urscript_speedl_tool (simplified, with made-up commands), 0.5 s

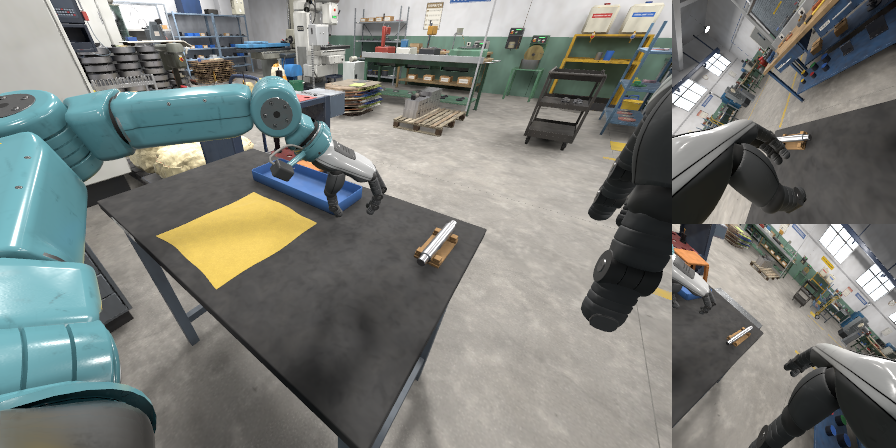R 172 108 127, 0 100 0, 66 0 75, 96, tips 15 -12 123, 21 106 124, 4 106 125. L 34 269 423, 6 99 15, -99 8 -13, 45, tips 15 -18 124, 21 -77 125, 4 -80 125. Base. Head 42 36. Camera 1229, 0 58 81, 100 0 0

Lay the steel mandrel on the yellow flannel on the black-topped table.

right: speedl(in_tool([0.000, 0.000, 0.000, 0.00, 0.00, 0.00]), a=5)
right: rq_move(0)
right: set_thumb([0.000, 0.000, 0.000])
right: set_index([0.000, 0.000, 0.000])
right: set_middle([0.000, 0.000, 0.000])
left: speedl(in_tool([-0.016, -0.152, 0.073, 0.12, -0.09, 0.63]), a=5)
left: rq_move(123)
left: set_thumb([0.000, -0.001, -0.001])
left: set_index([0.000, 0.000, 0.001])
left: set_middle([0.000, 0.000, -0.001])
set_base([0.000, 0.000, 0.000])
set_head([0.00, 0.00])
